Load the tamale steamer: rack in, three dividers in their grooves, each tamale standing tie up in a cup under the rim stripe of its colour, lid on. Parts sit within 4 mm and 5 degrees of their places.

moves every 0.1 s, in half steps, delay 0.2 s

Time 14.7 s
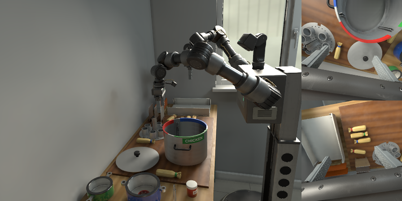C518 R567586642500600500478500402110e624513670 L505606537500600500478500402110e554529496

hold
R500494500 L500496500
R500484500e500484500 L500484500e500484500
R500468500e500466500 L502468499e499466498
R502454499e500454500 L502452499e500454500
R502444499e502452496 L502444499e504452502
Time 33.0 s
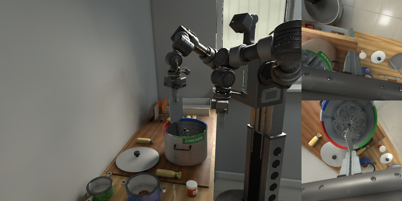C518 R524588508500600500571500429002e543509568 L568604458500600500468500405000e605514413

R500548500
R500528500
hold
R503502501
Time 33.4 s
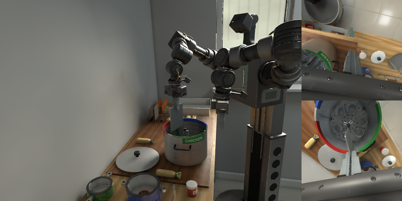C518 R524599508500600501571500429002e538515567 L568604458500600500468500405000e605514413

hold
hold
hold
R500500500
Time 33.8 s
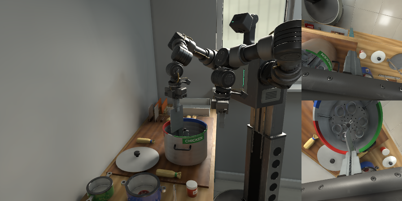C518 R524600508500600500571500430002e538516567 L568604458500600500468500405000e605514413

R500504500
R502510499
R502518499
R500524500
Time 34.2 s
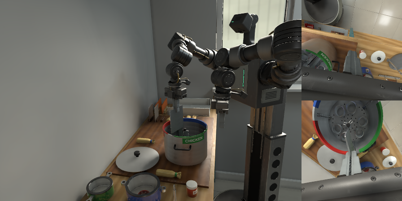C518 R524601508500600500571500429002e538517567 L568604458500600500468500405000e605514413

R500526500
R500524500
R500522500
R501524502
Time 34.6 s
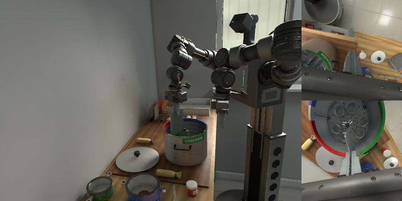C518 R524606507500600500571500429002e536520566 L568604458500600500468500405000e605514413

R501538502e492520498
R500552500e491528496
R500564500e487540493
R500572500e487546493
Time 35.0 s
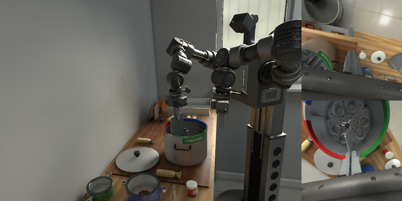C518 R524613507500600500571500429002e535524566 L568604458500600500468500405000e605514413

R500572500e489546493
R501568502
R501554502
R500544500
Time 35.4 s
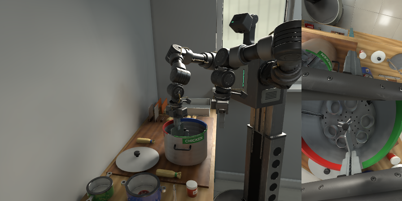C518 R524628507500600500571500429002e533533564 L568604458500600500468500405000e605514413

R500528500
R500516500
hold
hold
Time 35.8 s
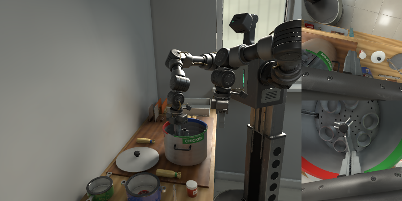C518 R524637507500600500571500429002e531541563 L568604458500600500468500405000e605514413

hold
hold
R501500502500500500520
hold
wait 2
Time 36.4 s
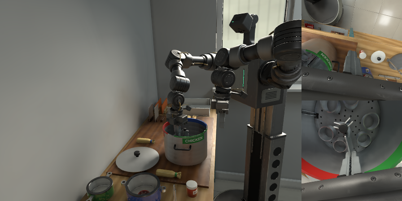C518 R524637508500600500571500429013e531541563 L568604458500600500468500405000e605514413

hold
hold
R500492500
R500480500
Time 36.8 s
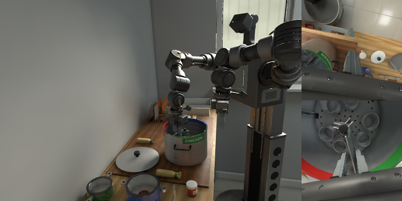C518 R524637508500600500571500429022e531541563 L568604458500600500468500405000e605514413

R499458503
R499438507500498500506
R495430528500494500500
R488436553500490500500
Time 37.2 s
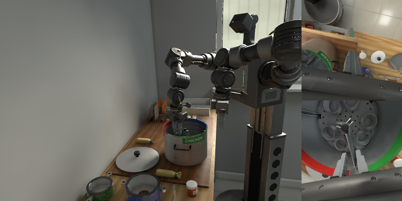C518 R524631508500600500571500430022e531538564 L568604458500600500468500405000e605514413

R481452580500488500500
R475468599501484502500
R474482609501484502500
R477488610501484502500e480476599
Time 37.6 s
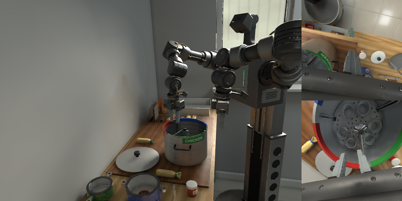C518 R521619520499600500576501435028e529528575 L568604457500600500468500405000e605514413

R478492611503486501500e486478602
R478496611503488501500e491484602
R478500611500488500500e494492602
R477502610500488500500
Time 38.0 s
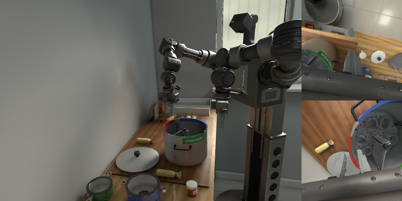C518 R516617544498600501583502444028e524522597 L568604458500600500468500405000e605514413

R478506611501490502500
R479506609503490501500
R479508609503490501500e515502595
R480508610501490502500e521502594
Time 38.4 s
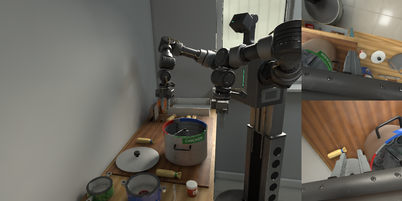C518 R511617567497600500587503451028e523522619 L568604458500600500468500405000e605514413

R480510610501490502500
R480512610501492502500
R481516612503492501500
R481516609503492501500e531534591
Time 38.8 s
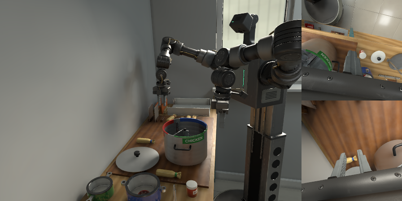C518 R507620593496600501591504459028e529524645 L568604458500600500468500405000e605514413

R481516609500492500500
R483518608501492502500
R483518608501494502500
R483520608503494501500
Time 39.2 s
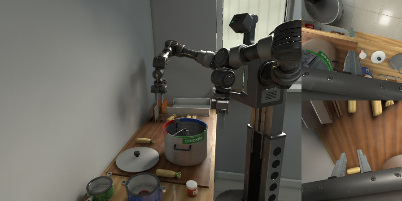C518 R503623614496600501593504464028e534530659 L568604458500600500468500405000e605514413

R483522608503494501500e541520557
R484526606501494502500e539530554
R488530592501496502500e534542548
R492536576503496501500
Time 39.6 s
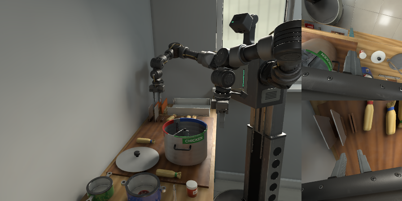C518 R499628640495600501595505469028e545537677 L568604458500600500468500405000e605514413

R494532547
R497522520
R500512504500500500500
hold
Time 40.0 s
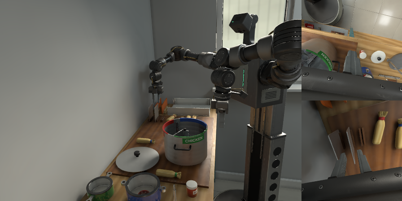C518 R498635651495600502595505470028e548543681 L568604458500600500468500405000e605514413

hold
hold
R499504498
R497510499
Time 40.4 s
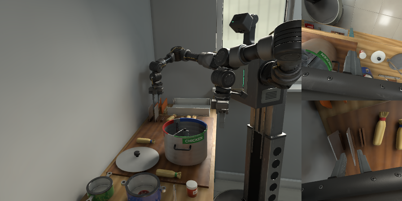C518 R498635651495600502595505470028e548544681 L568604458500600500468500405000e605514413

R497522499
R497534499e497524502
R497540499e493536499
R498540501
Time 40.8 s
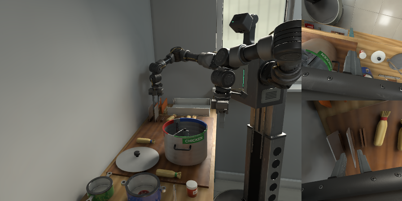C518 R497640651495600502595505471028e547546681 L568604458500600500468500405000e605514413

R498532501
R500518500
hold
R500500500
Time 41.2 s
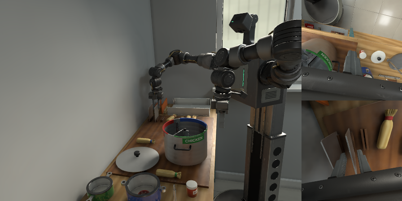C518 R497647651495600502595505470028e546551680 L568604458500600500468500405000e605514413

R500500500
hold
R500500500500502500472
hold
R500498500500500500500
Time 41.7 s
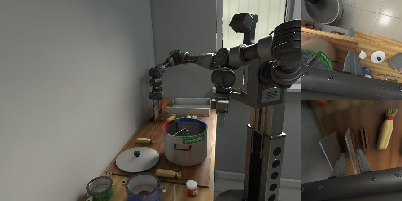C518 R497647651495600502595505470028e546551680 L568604458500600500468500405000e605514413

hold
hold
hold
hold
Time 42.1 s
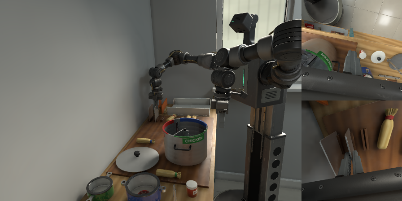C518 R497647651495600502595505470003e546551680 L568604458500600500468500405000e605514413

hold
R502494499
R502484499
R499462498
R502442495500498500500
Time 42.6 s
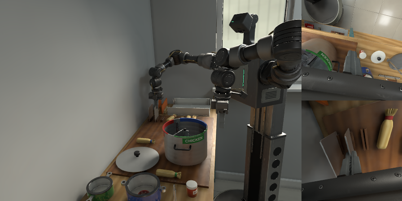C518 R497646651495600502595505470002e546550680 L568604458500600500468500405000e605514413

R507430480500492500500
R512430461500484500500
R518438435502476499500
R525448415501468497500
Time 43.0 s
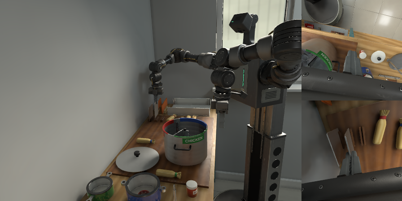C518 R498632647494600501597506476002e548545681 L568604458500600500468500405000e605514413

R529454405501464497500e473454460
R533456403501464497500e471446452
R535456404501464497500e470448448
R537456403501464497500e472444442
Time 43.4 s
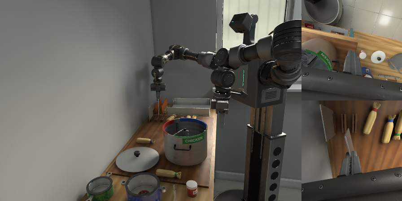C518 R503623631495600501600505497002e544539676 L568604458500600500468500405000e605514413

R537458403501466497500e473442435
R537458403501466497500e474450434
R537460403499466498500e477456430
R538462405499466498500
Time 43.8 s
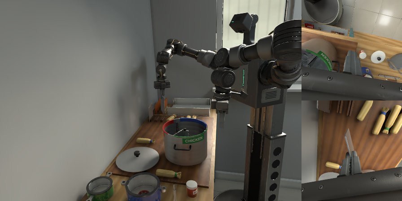C518 R512613608497600501597503526002e537525660 L568604458500600500468500405000e605514413

R542462403499466498500
R542464403501466497500
R542468403501466497500
R543470402499466498500e491462411
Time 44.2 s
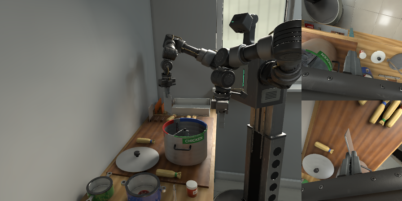C518 R519606590497600501589502546002e533518648 L568604458500600500468500405000e605514413

R545474401499468498500e495464411
R544476404500468500500e498470407
R546478403500468500500e501476405
R545482401499468498500e505480403
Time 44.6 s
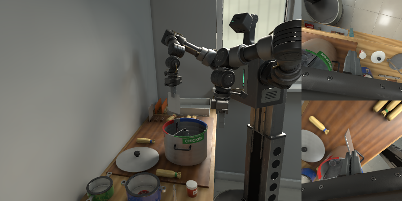C518 R529599566498600501573501569002e531509624 L568604458500600500468500405000e605514413

R544486399499468498500e508484401
R542490400499468498500e513488401
R544494399499468498500
R544498399499468498500
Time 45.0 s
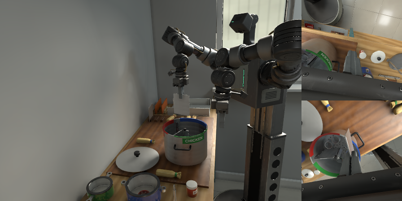C518 R538596548499600501557500582002e532506608 L568604458500600500468500405000e605514413

R544500399499468498500
R540506404500470500500
R533512420498474501500
R525518438497480499500e521510440
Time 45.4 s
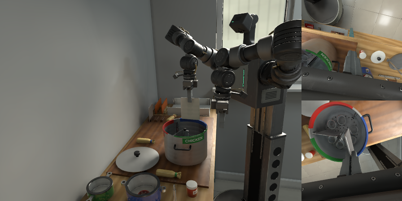C518 R547596526500600501536499593002e536506587 L568604458500600500468500405000e605514413

R514520467499488498500
R503516489
R500508500
hold
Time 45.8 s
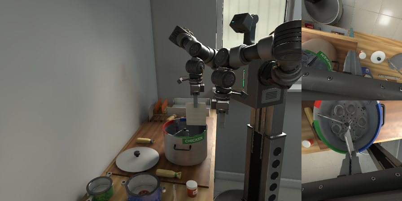C518 R551600515500600501524499597002e540508573 L568604457500600500468500405000e605514413

hold
hold
hold
hold
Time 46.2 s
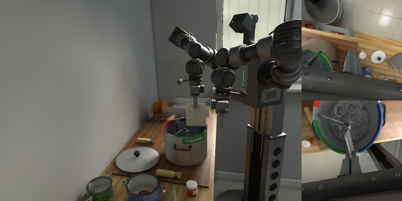C518 R551601515500600500524500597002e540508573 L568604458500600500468500405000e605514413

R499504503499500503500
R501510502
R503518501
R502524499
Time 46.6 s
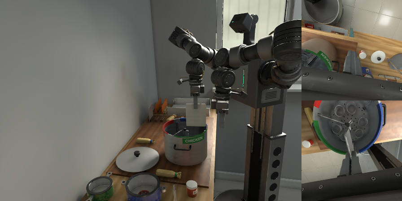C518 R551602515499600500524500597002e540509572 L568604458500600500468500405000e605514413

R500526500
R500524500
R500524500
R501526502
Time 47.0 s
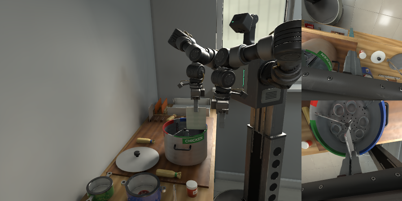C518 R551606515499600500524500597002e539512571 L568604458500600500468500405000e605514413

R501538502
R500552500
R500564500
R500570500
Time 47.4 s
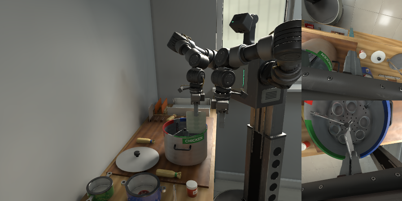C518 R552614515499600500524500597002e537516569 L568604458500600500468500405000e605514413

R501572502e489548481
R501566502e491544484
R501556502e493538488
R500544500
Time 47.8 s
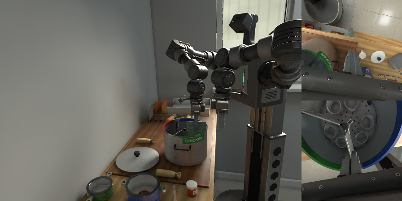C518 R551630515499600500524500597002e534529565 L568604458500600500468500405000e605514413

R500526500
R500514500
R500506500
hold
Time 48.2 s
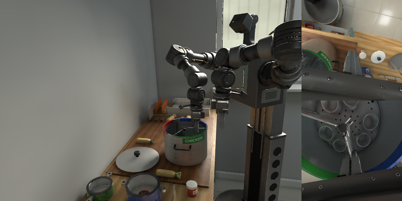C518 R551637515499600500524500597002e533534563 L568604458500600500468500405000e605514413

hold
R501498502500500500520
hold
hold
R500500500
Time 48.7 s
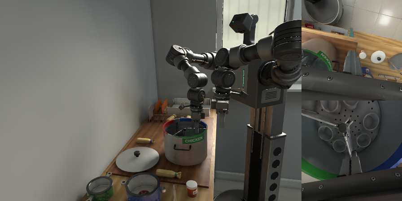C518 R552637515499600500524500597003e533534563 L568604458500600500468500405000e605514413

hold
hold
hold
hold
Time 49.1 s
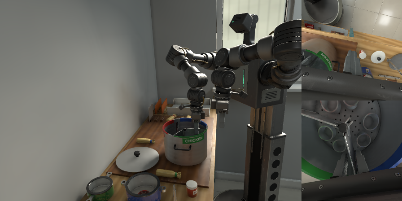C518 R552637515499600500524500597022e533534563 L568604458500600500468500405000e605514413

R500492500
R500482500
R499460503
R498440508500494500506
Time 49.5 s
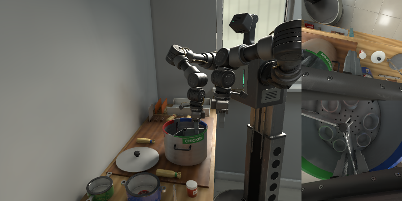C518 R551635515499600500524500597022e533533563 L568604458500600500468500405000e605514413

R490430524500478500500
R479432544500460500500
R467446567501440502500e494438570
R457460586503426501500
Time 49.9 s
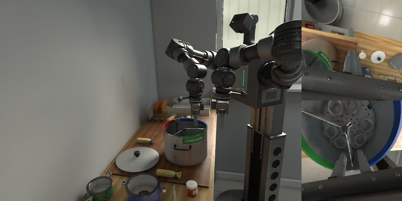C518 R550624518499600500513500599028e533525568 L568604457500600500468500405000e605514413

R451474597504424502500
R449482597503428501500
R449492597503436501500
R449498597503446501500e489488591
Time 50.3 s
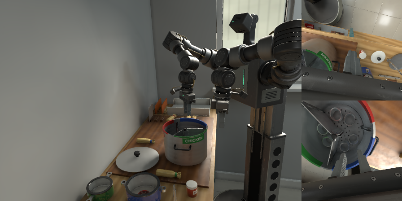C518 R541616536497600500462499593028e531514585 L568604458500600500468500405000e605514413

R449504600504454502500e492492592
R449508597503462501500e494502591
R451512597503468501500e496510594
R452514598503472501500e494526600
